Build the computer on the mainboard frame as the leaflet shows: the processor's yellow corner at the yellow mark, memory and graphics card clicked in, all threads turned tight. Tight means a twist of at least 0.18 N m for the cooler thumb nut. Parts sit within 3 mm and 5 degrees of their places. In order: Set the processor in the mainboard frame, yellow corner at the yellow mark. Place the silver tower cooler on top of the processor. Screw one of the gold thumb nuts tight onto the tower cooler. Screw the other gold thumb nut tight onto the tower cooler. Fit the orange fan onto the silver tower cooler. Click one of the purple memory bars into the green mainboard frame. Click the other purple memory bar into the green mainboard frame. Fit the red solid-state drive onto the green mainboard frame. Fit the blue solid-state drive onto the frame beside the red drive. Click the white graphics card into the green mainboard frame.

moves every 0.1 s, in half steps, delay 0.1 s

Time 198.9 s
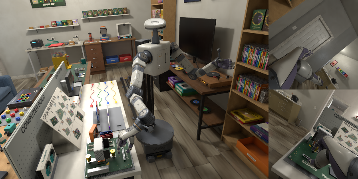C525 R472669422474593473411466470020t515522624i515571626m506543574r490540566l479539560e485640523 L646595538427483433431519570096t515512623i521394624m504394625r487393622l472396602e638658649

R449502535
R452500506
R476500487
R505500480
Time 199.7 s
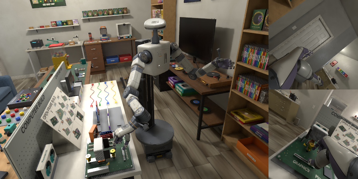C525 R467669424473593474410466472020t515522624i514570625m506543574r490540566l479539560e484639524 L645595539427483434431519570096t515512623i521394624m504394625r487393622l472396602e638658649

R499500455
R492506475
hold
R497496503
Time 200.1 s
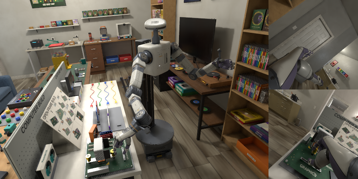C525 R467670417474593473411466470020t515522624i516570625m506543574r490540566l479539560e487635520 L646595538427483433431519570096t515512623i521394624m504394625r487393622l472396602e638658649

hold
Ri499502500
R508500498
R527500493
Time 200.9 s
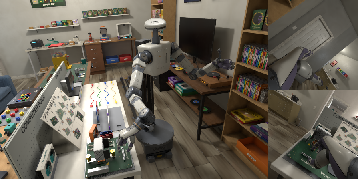C525 R473670422474593473411466470021t515522624i515572625m506544574r490540566l479539560e487638522 L646596538427483433431519570096t515512623i521394624m504394625r487393622l472396602e638658649

R447498521
R464500494
R491502482
R514500480
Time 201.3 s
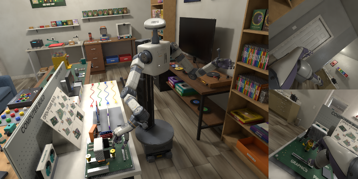C525 R465670425474593473411466470020t515522624i515571625m506543574r490540566l479539560e478640526 L646595538427483433431519570096t515512623i521394624m504394625r487393622l472396602e638658649

R520498483
R520498472i501499500
R516498463
R511498454i502498500
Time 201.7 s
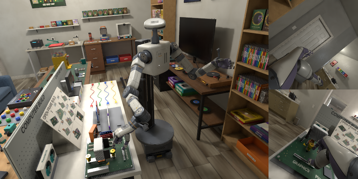C525 R466670424473593475410466473021t515522624i514573626m506543574r490540566l479539560e483638523 L645595539427483434431520570096t515512623i521394624m504394625r487393622l472396602e638658649

R516498447i502498500
R536498444i502499500
R547500458
R481526513509506502500 B500500499
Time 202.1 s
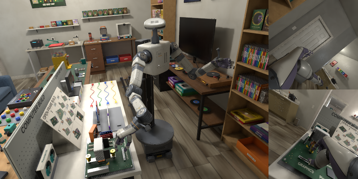C525 R472669417474593474410466472020t515522624i516570625m506543574r490540566l479539560e490635520 L646595538428483433431519570096t515512623i521394624m504394625r487393622l472396602e638658649

hold
Ri499501500
Ri497509501
Ri497510501
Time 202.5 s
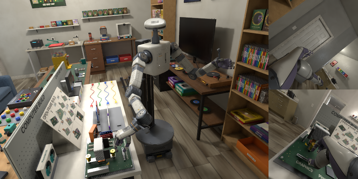C525 R467670422472593477409466475017t515522624i516564624m506543574r490540566l479539560e487637521 L646595539427483434431519570096t515512623i521394624m504394625r487393622l472396602e638658649

R495500497i497511501
R492486500i498512501
R492474500i498513501
R492466500i498514502
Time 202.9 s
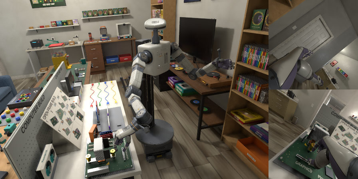C525 R466669422472593477409466475017t515522624i515565624m506544574r490540566l479539560e486636522 L646595538427483434431519570096t515512623i521394624m504394625r487393622l472396602e638658649

R494472499i498515502
R494484499i499514502
Ri501499500
Ri501492499
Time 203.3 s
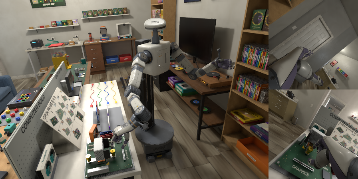C525 R465665422472593477409466475025t515522624i514580626m506544574r490540566l479539560e485635521 L645595538427483434431519570096t515512623i521394624m504394625r487393622l472396602e638658649

hold
hold
Ri500498500
R500490500502498500500t501502500i501496499
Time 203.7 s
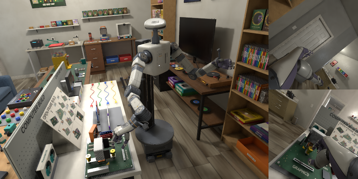C525 R466665422472593477409466475021t515522624i515572625m506543574r490540566l479539560e485635521 L646595538427483434431519570096t515512623i521394624m504394625r487393622l472396602e638658649

R500472500502496500500t501512498i502487497m500500498r500500498l500500498
R500464498509484502500t501504500i501495499m500501500r500500499l500500499
R497472497519466504500t501512497i501488497m500500498r500500498l500501498
R493484496528452505500t500494501i499506502m500500502r500500501l500500501
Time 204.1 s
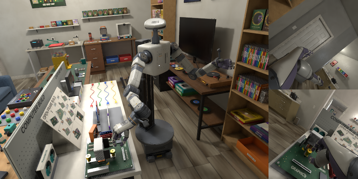C525 R466659422473594481413467462009t516530623i516563624m506544573r490540565l479539558e481634522 L646595538427483434431519570096t515512623i521394624m504394625r487393622l472396602e638658649

R492490494531448507500
R492494492530446511500t499492502
R494496491528446514500
R494500491527446516500
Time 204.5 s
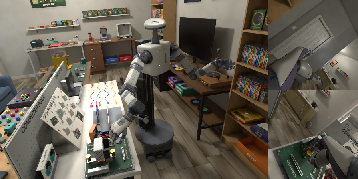C525 R464658421471595490436474427018t515524624i515569625m506544575r490540566l478539559e473632523 L646595538427483434431519570096t515512623i521394624m504394625r487393622l472396602e638658649

R492504492525446519500e461482509
R492506494522446521500
R492508494520446522500
R495508495518448524500
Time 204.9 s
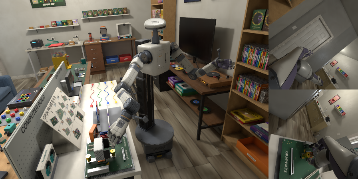C525 R462659419461592493472481406018t515524624i515569625m506544575r490540566l478539559e466629525 L645595538427483434431519570096t515512623i521394624m504394625r487393622l472396602e638658649

R495508495517446527500
R496510499513446528500
R494512499511446528500
R494512501507448529500
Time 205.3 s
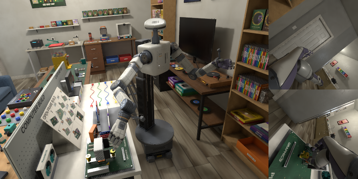C525 R461660418447584484512489401018t515524624i515569625m506544575r490540566l478539559e459626529 L646595538427483434431519570096t515512623i521394624m504394625r487393622l472396602e638658649

R495512503505446530500
R495514505501446531500
R493516506499448531500
R495524505498458525500
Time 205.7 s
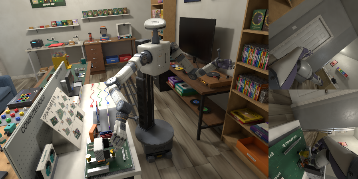C525 R460662418440573467545496411018t515524624i515569625m506544575r490540566l478539559e451622532 L646595538427483434431519570096t515512623i521394624m504394625r487393622l472396602e638658649

R497532503499476513500
R499534502499490504500t500506500i500495500
hold
R500506500i500495500
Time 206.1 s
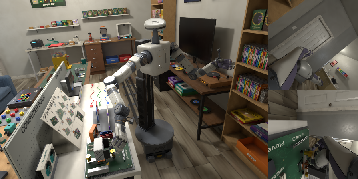C525 R459668419440567457559500419014t515526624i516567626m506544575r490540566l478539559e447620535 L646595538427483434431519570096t515512623i521394624m504394625r487393622l472396602e638658649

Rt500499500i500495500
Rt500508498i500492498m500500499
Rt502521493i503480492m500500497r500500498l501500498
Rt504534486i506469485r500500497
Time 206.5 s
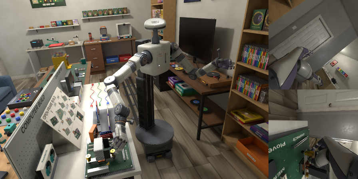C525 R459668418440567457558500419011t515528624i515564625m506544574r490540566l479539559e448621535 L646595538427483434431519570096t515512623i521394624m504394625r487393622l472396602e638658649

Rt504536484i507467484m500500497l501501497
R500500500500510500500m500500497r500500497
R499500496500530500500m500500497r500500497l501500498
R501500494500546500500m500500497r500500497l500500498
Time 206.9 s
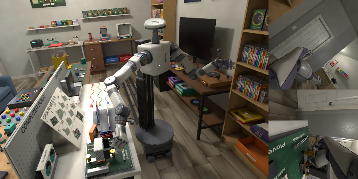C525 R459668419436567462551500414009t515530624i515563625m506544570r490540562l479540556e450624534 L646595538427483434431519570096t515512623i521394624m504394625r487393622l472396602e638658649

R502500493500552500500t504534485m500500497r500500497l500500498
R502498493500552500500
R502498493500554500500m500500497r500501497l500501498
R501498496500554502500
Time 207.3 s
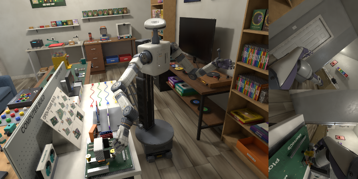C525 R459668418428568484522500402009t512529624i516561624m506544567r490540560l479540554e461630529 L646595538427483434431519570096t515512623i521394624m504394625r487393622l472396602e638658649

R501498496500554502500t508536484i506470486m500500497l500501498
R501496498500542502500
Rt510536484m500501498r499501499l500501498
R500496502500508502500
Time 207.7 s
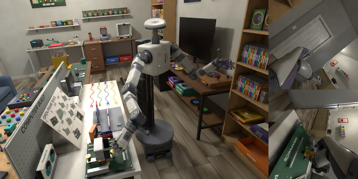C525 R459668417426567507490500400009t511529624i516561624m507544564r490541557l478541552e481630520 L646595537427483434431519570096t515512623i521394624m504394625r487393622l472396602e638658649

hold
Rr500501499
Rt508528489i504477490
Rt503510498i501492498
Rt500499500i500501500r500499501
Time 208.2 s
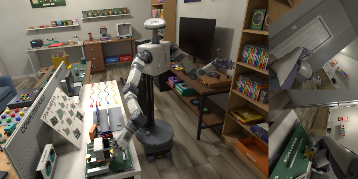C525 R459668417426567508489500401010t512529624i516561624m507545563r490542556l478542551e482630519 L645595538427483434431519570096t515512623i521394624m504394625r487393622l472396602e638658649

R501498504t500497500i499503500
Rt500495499i500505500
Rt502494499i499507500m500499505r500500503l501498502
Rt502496500i499507500m500498507r500499503l501498505
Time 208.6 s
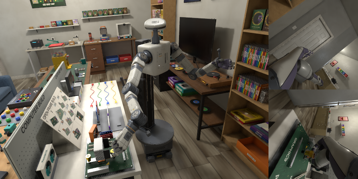C525 R459668418426567508489500401017t512524624i516567625m507545564r490541557l478541551e482630519 L646595538427483434431519570096t515512623i521394624m504394625r487393622l472396602e638658649

Rt502499501i499504501m500498508r500501505
R500500500500496500500t502501501i500500501m500500506r500499506l500499503
R499500502500480500500l500500503
R498500507500460500500t501501500i500498500l500500503
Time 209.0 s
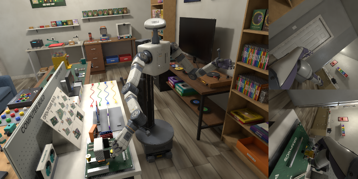C525 R459668418426567504494500400019t514523625i515571626m507543573r490540564l479539556e479631521 L646595538427483434431519570096t515512623i521394624m504394625r487393622l472396602e638658649

R498500509500450498500m500500502r500500502
R498500509500448498500l500500502
R499500506500446500500e409472541
R499500506500446500500
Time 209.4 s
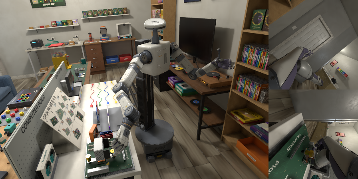C525 R459668418429567478529500404018t515523624i515570626m507543574r490540566l478539559e460630530 L645595538427483434431519570096t515512623i521394624m504394625r487393622l472396602e638658649

R497500505501448498500
R495500505501450498500t500505500i500494500
R497498503500468498500
R500500502t500505500i500494500
